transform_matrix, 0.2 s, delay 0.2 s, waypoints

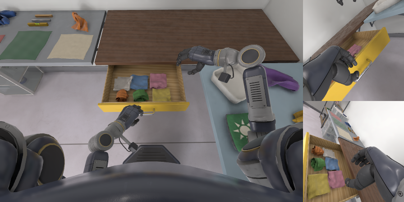R 481 -150 982, 21 33 -92, 49 78 39, 50, tips 15 14 124, 21 79 125, 4 80 125, -13 80 122, -28 82 109. L 303 64 818, 27 -22 -94, -84 43 -35, 17, tips 16 -33 123, 21 -63 124, 4 -66 124, -12 -68 122, -27 -70 109. Base. Head 0 63. Camera 95 -1 1413, 45 0 -89, 0 -100 0
right matrix: -0.846 0.489 0.210 0.481 0.533 0.779 0.330 -0.150 -0.002 0.391 -0.920 0.982; gripper: 0.050; thumb: 0.015 0.014 0.124; index: 0.021 0.079 0.125; middle: 0.004 0.080 0.125; ring: -0.013 0.080 0.122; little: -0.028 0.082 0.109
left matrix: -0.477 -0.835 0.273 0.303 -0.876 0.428 -0.223 0.064 0.070 -0.345 -0.936 0.818; gripper: 0.017; thumb: 0.016 -0.033 0.123; index: 0.021 -0.063 0.124; middle: 0.004 -0.066 0.124; ring: -0.012 -0.068 0.122; little: -0.027 -0.070 0.109
base: 0.000 0.000 0.000
head: 0.001 1.101

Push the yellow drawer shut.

right matrix: -0.851 0.482 0.209 0.482 0.526 0.784 0.331 -0.150 -0.004 0.391 -0.920 0.982; gripper: 0.051; thumb: 0.016 0.014 0.124; little: -0.028 0.081 0.110
left matrix: -0.341 -0.804 0.487 0.298 -0.940 0.283 -0.191 0.055 0.016 -0.523 -0.852 0.796; gripper: 0.027; thumb: 0.015 -0.026 0.125; index: 0.021 -0.068 0.125; middle: 0.004 -0.068 0.125; ring: -0.012 -0.069 0.122
base: 0.001 0.000 0.000
head: 0.000 1.101
